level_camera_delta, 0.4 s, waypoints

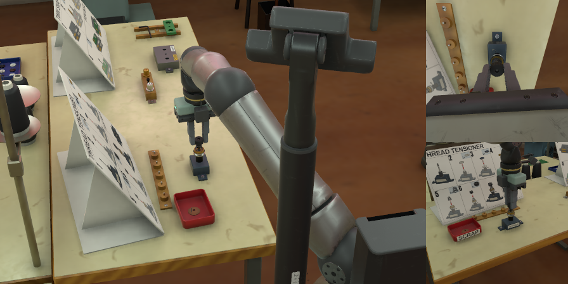R -53 1044 1504, 0 100 0, 96 0 29, 24. Camera 1143, -1 57 82, 100 2 0

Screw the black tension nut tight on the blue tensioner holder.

R500499500500500500510
